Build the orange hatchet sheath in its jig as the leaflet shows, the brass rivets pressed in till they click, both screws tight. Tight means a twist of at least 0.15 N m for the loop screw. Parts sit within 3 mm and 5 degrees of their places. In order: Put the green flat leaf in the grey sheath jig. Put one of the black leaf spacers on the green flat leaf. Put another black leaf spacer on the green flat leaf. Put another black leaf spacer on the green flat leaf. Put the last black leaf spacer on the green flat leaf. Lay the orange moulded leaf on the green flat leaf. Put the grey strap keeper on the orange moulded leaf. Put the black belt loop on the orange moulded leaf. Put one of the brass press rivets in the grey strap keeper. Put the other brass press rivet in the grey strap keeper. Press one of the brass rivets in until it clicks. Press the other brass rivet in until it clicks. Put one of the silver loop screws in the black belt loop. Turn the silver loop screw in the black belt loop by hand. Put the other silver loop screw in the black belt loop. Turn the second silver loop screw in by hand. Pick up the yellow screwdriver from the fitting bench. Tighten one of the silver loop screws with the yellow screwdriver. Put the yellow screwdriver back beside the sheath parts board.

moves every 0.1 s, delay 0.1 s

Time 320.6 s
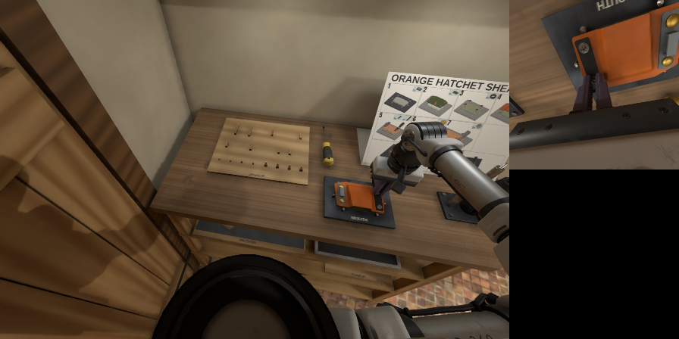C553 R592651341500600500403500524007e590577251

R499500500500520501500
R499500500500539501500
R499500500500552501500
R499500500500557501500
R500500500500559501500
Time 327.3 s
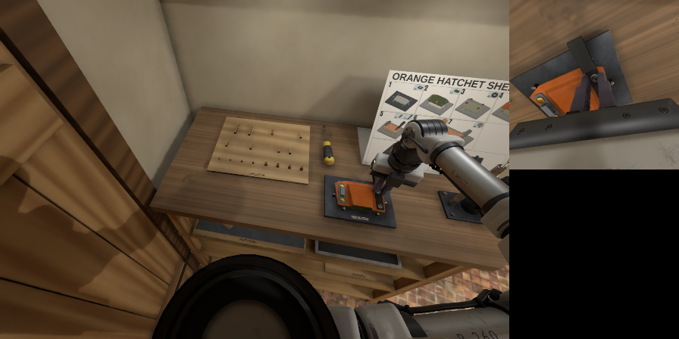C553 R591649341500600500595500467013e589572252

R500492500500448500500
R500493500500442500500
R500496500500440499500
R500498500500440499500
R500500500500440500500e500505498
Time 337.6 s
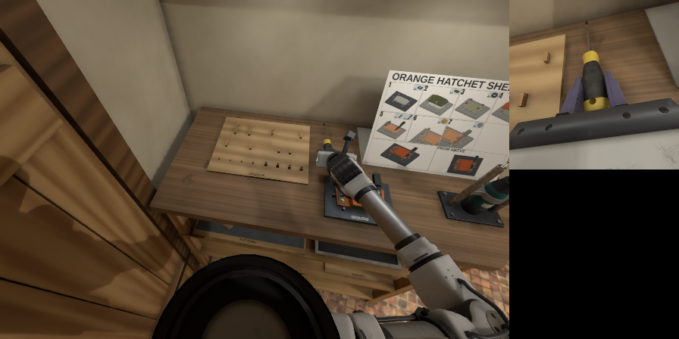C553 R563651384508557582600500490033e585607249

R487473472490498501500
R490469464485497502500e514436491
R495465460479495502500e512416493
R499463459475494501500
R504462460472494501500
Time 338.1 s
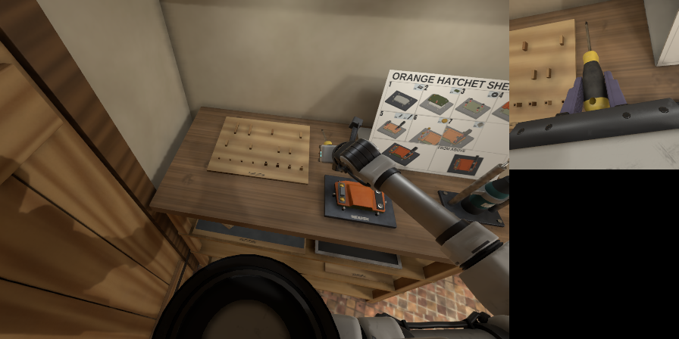C553 R559635366502578562600500497033e590574245

R508461460469493500500e492434506
R513461461466492499500
R515461461464492499500
R518462463463491498500e491473529
R522465464462491496500e492483533
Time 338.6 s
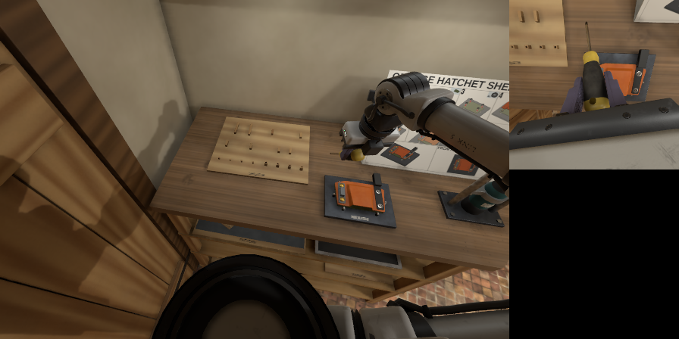C553 R565616346499600508599500512033e585549252

R529471465461491495500
R535476467462491493500
R538485472469493494500
R538495478478495495500
R531503486487497497500
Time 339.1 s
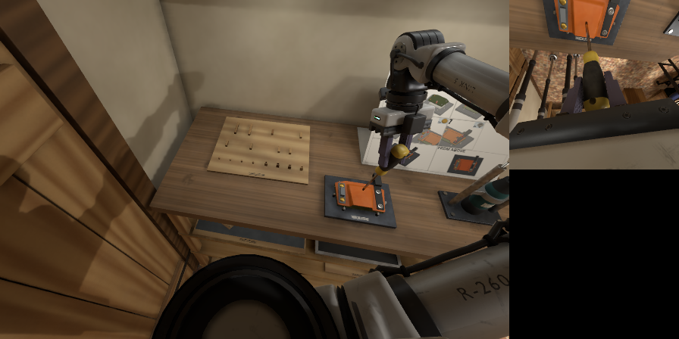C553 R582606331511588454597501525033e580543267

R522505492494498498500
R511503497
hold
hold
hold
R503504498
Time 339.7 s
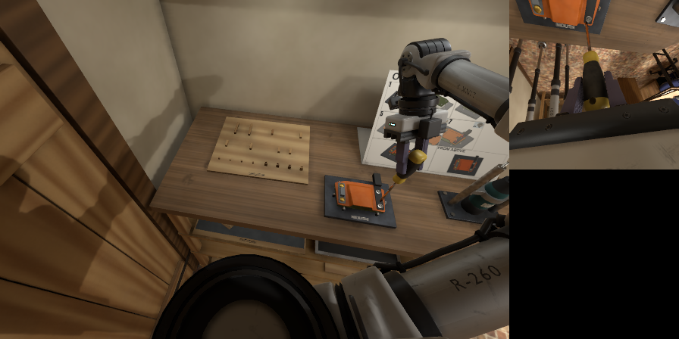C553 R588607329514585450596500527033e581544268

R506508497
R505509497
R503508499
R501507499
R500506500
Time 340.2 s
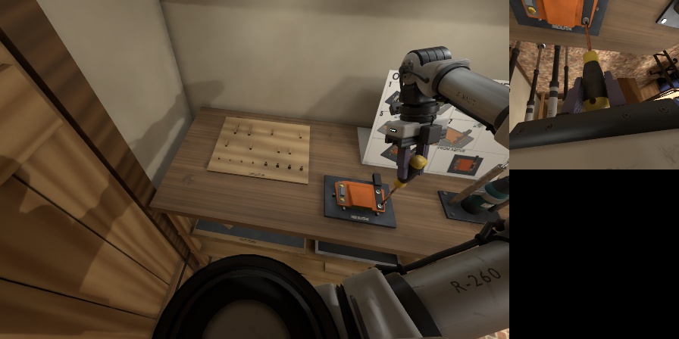C553 R590611328514585449596501527033e582546268

R500504500500500499500
hold
hold
hold
R500504500500508500500
R500504500500516500500
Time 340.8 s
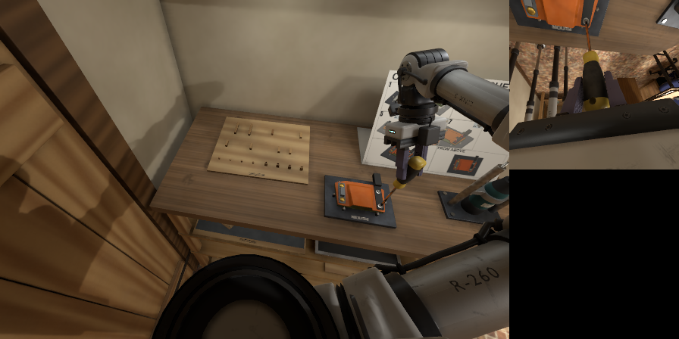C553 R590611328514585449597500526033e582546268

R500504500500521500500
R500504499501521500500
R500504499501521500500
R500504500501521500500
R500504500500521500500
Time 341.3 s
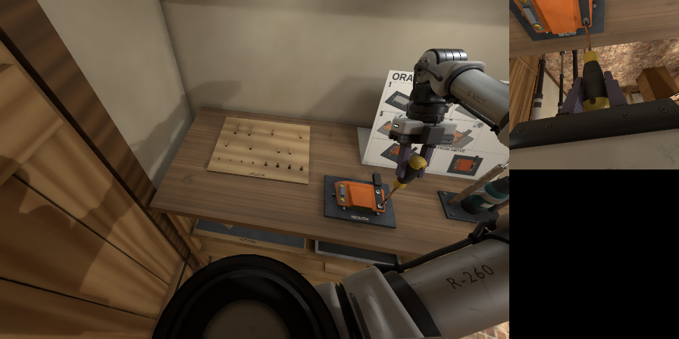C553 R589611328495585448600500491033e582549269

R499504500500521500500
R499504500500521500500
R499504500501521500500
R500504500501521500500
R500504500500521500500
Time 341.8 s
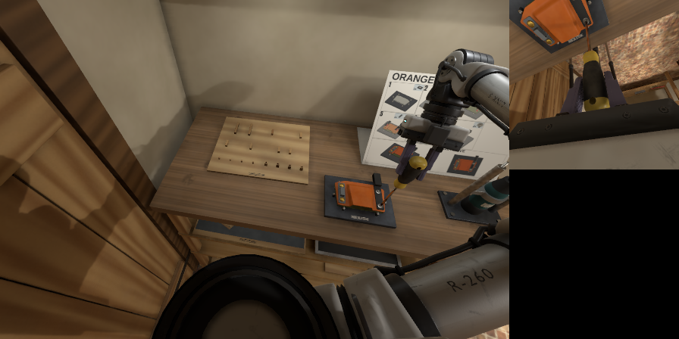C553 R589612328476585453589500455033e583551267

R500503501500521500500
R499503500500521500500
R499503500501521500500
R499503501501521500500
R500503501500521500500
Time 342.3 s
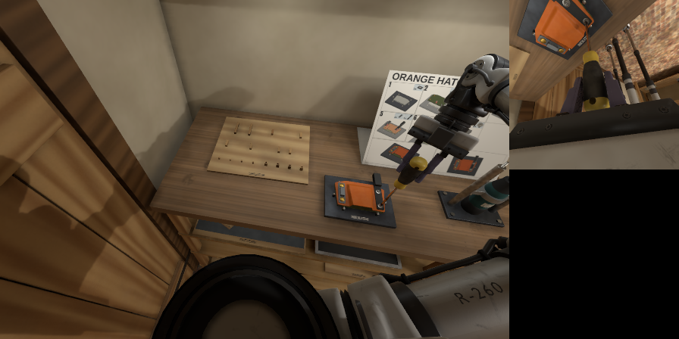C553 R589612328461585464568500427033e585551262

R500503501500521500500
R500500500500496500500
hold
hold
hold
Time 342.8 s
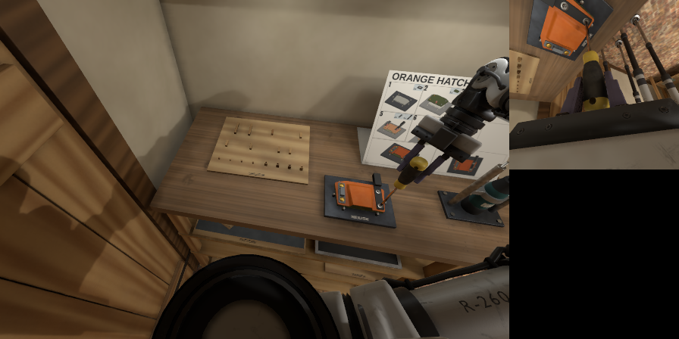C553 R589611328459585466563500423033e585551262

hold
R501502500501508500500
R501503500501516500500
R501503500501519500500
R500503501500517500500
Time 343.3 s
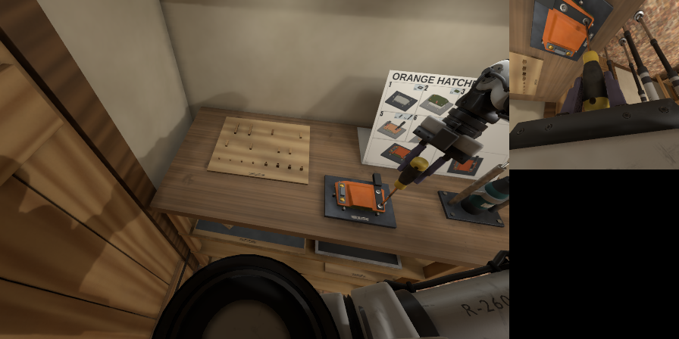C553 R589612328455585473552501415033e585552258

R500503501500511500500
hold
hold
R500502501500498500500
R500500501500495500500
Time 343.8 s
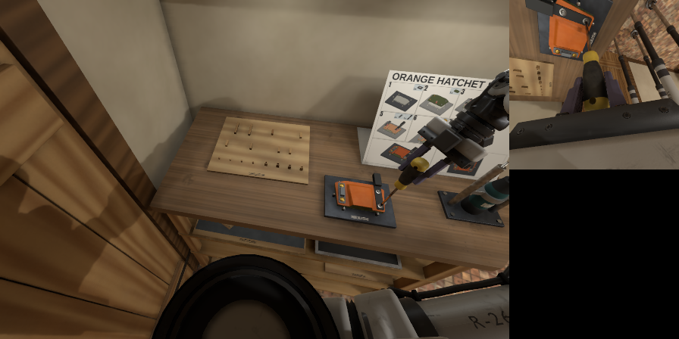C553 R589612328452585478543501410033e585551257

R500494501500495499500
R500488501501495499500
R499488504502488498500
R498493507503479497500
R497497510503470496500
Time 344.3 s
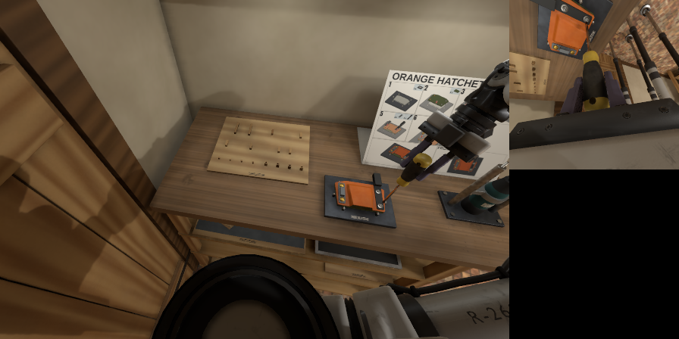C553 R589608329457586473556501417033e584549260

R499499511502465496500
R501499513500463498500
R504500516498463499500
R505500517496467500500
R504500517496472501500
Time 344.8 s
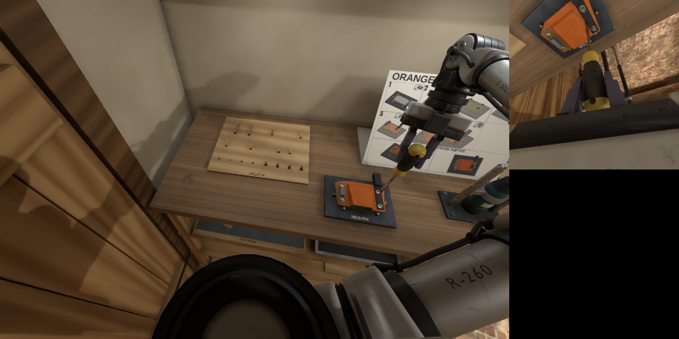C553 R589607336483588455594500465033e581550275

R504500515497479501500
R503501512497486500500e491497519
R502500507498493500500e493495511
hold
hold
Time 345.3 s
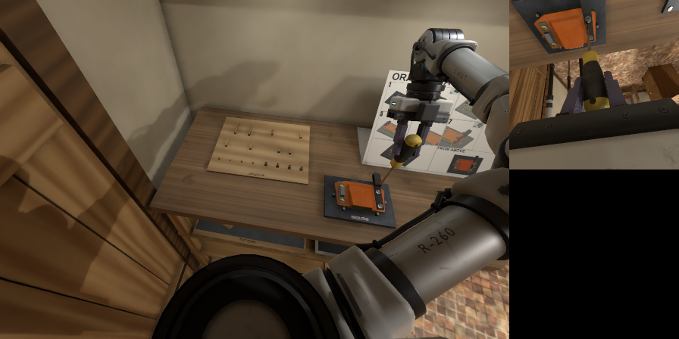C553 R591608342496585448600500492033e577549283

hold
R501504497
R503508494
R503509494
R502508497
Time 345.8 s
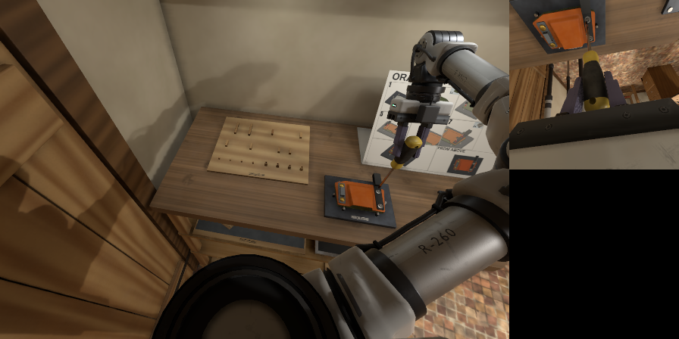C553 R591610340495585448600500492033e578550282

R500507500
R500506500
R500505500
R500505500500500500500
hold
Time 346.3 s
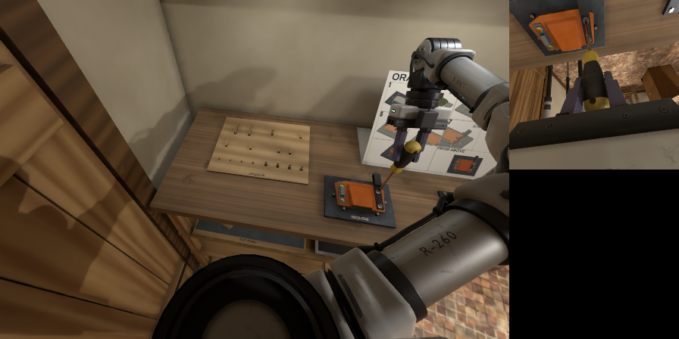C553 R592612340496585448600500492033e579551282

hold
hold
Re498495501
Re495489502
Re494487503
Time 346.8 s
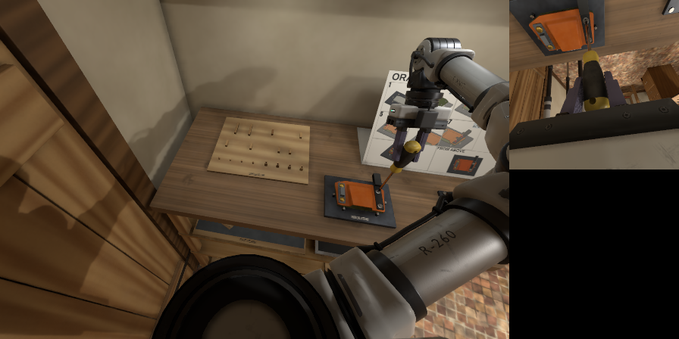C553 R591612340496585448600500492033e577549283

R500504500500506500500
R500504500500514500500
R500504500500519500500
R499505500500520500500
R499505500500521500500
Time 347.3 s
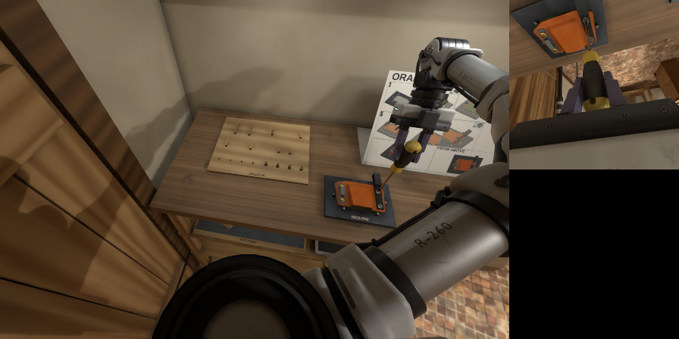C553 R591612340485585449596500473033e577548283

R499505500500521500500
R500505500500521500500
R500504500500521500500e503501493
R500504500500521501500
R499504500500521500500
